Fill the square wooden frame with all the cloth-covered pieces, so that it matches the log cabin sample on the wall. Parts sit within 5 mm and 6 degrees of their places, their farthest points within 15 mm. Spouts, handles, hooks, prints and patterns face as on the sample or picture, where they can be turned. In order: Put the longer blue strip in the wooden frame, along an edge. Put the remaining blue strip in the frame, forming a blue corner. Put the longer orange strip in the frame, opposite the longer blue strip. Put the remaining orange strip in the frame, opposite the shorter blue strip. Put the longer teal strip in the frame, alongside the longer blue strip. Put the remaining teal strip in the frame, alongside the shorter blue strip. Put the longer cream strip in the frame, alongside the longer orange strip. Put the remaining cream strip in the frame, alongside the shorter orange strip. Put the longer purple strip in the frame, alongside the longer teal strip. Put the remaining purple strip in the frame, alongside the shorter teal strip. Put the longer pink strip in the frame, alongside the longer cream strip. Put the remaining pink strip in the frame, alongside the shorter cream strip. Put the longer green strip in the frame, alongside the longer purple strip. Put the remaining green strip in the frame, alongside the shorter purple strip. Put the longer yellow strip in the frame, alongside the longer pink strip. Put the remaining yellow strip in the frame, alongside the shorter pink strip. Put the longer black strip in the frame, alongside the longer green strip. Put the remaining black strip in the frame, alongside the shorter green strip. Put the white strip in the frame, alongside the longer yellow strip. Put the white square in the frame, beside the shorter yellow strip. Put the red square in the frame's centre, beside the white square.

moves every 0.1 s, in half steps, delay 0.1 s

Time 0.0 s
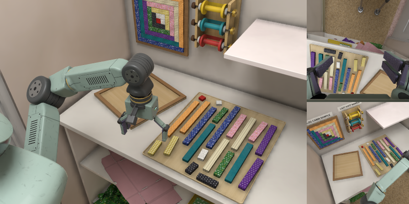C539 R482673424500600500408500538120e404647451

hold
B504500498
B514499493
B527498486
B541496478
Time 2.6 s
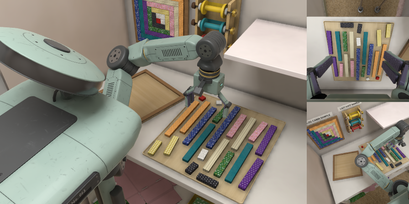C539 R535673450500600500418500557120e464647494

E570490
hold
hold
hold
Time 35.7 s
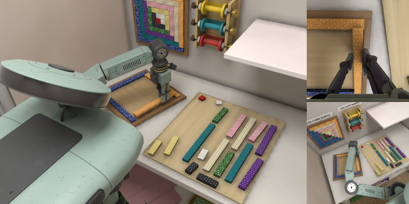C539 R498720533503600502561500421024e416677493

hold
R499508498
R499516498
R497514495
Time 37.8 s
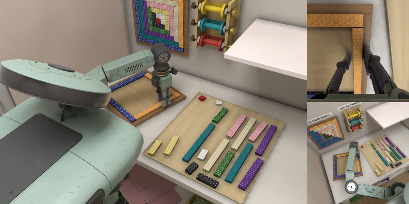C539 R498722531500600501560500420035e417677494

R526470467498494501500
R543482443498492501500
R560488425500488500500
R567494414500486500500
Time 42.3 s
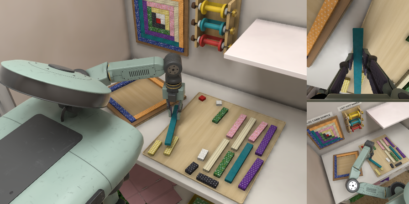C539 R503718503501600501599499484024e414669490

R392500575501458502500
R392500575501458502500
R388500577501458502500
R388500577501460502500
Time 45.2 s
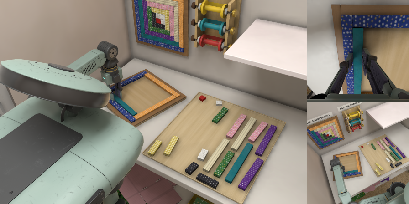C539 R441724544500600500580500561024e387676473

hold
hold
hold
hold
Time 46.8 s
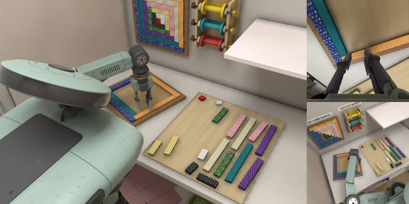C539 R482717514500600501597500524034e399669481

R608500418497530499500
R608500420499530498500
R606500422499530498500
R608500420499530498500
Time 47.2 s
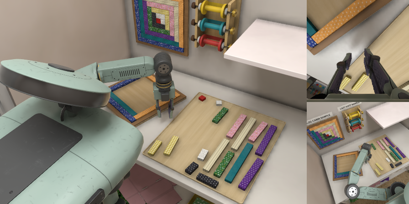C539 R508717494499600500600501499034e415666489

R610500419499530498500e608504540
R606500422499530498500e616530544
R610500419499530498500e625522533
R608500420499530498500e624500514
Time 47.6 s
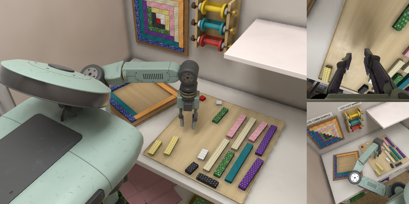C539 R528717479500600500598500480034e440668497

R608500418502530499500e626492500
R608500420502530499500
R608500420499530498500
R606500422499530498500
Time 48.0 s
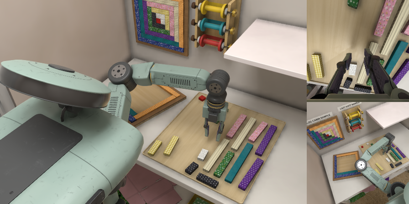C539 R551717462499600500591501459034e467666495

R598506427499528498500
R588510437501524497500
R566518454501518497500
R543520470501512497500
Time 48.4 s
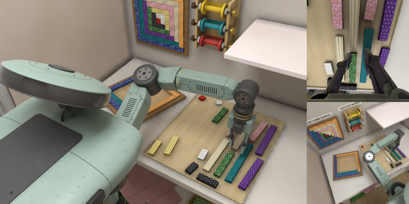C539 R568719448499600501582501443034e488667488

R521514488499506498500
R508504497
hold
hold
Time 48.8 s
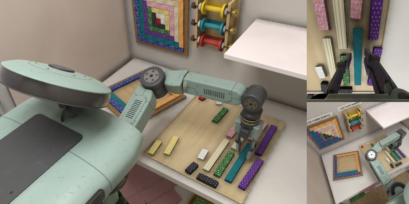C539 R571721446500600500581500441034e491668487

R499512503
R501524502
R500528500
R500522500
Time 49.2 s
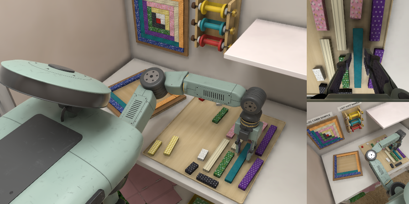C539 R571725446500600500581500441034e491670488

R500512500
hold
hold
R500500500500500500480
hold
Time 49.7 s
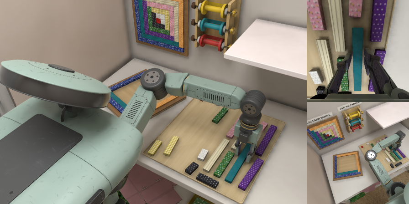C539 R571726446500600500581500441032e491671488

hold
hold
hold
hold
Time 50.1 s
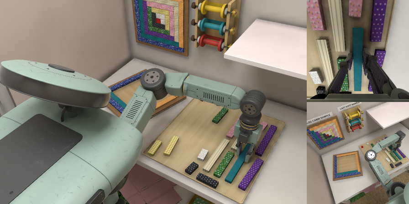C539 R571727446500600500581500441025e491671488

hold
hold
R500476500
R498454504
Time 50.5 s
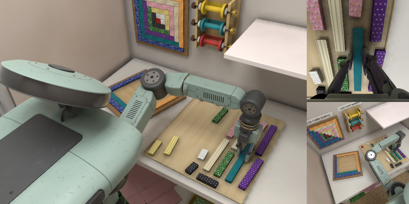C539 R571726446500600500581500441024e491670488

R487454516
R471472535500502500500e465496517
R449486560500504500500
R434492580500506500500
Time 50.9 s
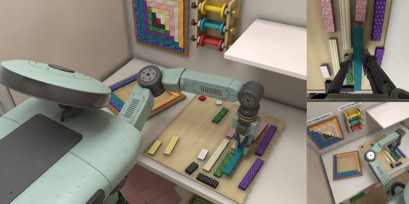C539 R567718452501600500580500440024e483668491

R425500591500506500500
R419506600501506502500
R417508601501506502500
R417508601501506502500
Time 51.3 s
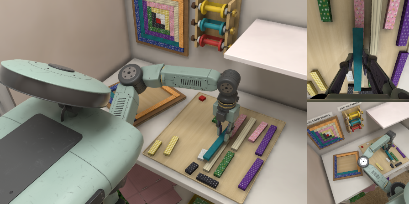C539 R551718471501600500578500437024e462671498

R417510599500506500500e404528516
R419508597500506500500
R417498601503508501500
R419486600503508501500
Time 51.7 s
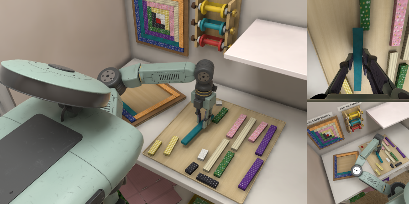C539 R533720492502600500575499434024e442676500

R417484601501506502500
R417490601501506502500e431496485
R417496599500506500500e435486480
R417498599502506499500
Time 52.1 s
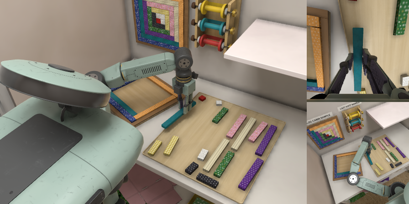C539 R514717516502600501571499429024e427675497

R419498600503506501500
R417502601503506501500
R419500600503506501500
R417500599500506500500
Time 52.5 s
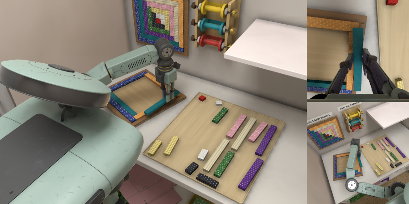C539 R496717538502600501567499426024e418677494

R419500600500506500500
R420502599503506501500
R417500601503506501500
R421500596503506501500
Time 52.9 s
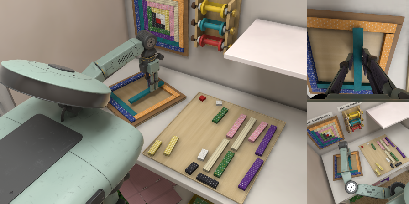C539 R481718556503600501564499423024e417679494

R428502589503506501500
R438506579503506501500
R454510561
R471512539503502501500
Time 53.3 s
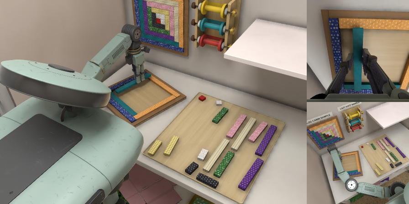C539 R465719575503600501561499421024e422680497

R486508519
hold
hold
hold
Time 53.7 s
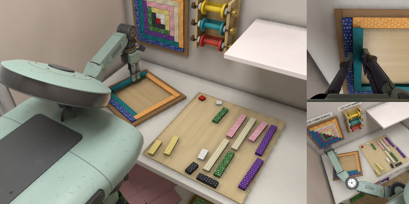C539 R463720578503600502561500421024e423680497

hold
hold
R503508501
R503514501
R500514500
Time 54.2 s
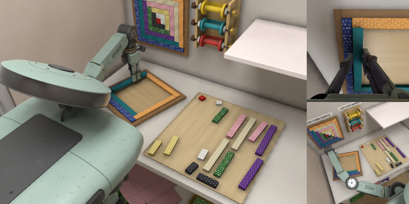C539 R463721578503600502561500421024e423681497

R495506496
R494510499498500504500
R497514502495500506500
R499512506
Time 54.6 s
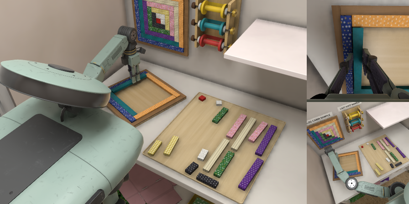C539 R462724578501600500561500421024e424682498

R497504507
hold
R499500503
hold
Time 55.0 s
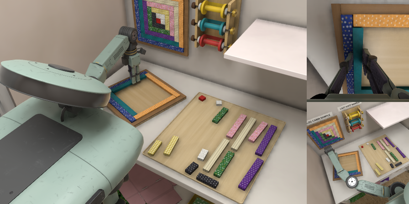C539 R462724579500600500561500420024e425682498

hold
hold
R500502500500500500510
R500502500500500500509
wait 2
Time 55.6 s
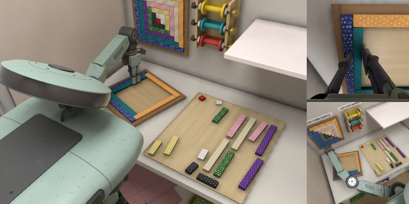C539 R462724579500600500561500420033e426682498

hold
hold
R500488500
R502478499
R518472487
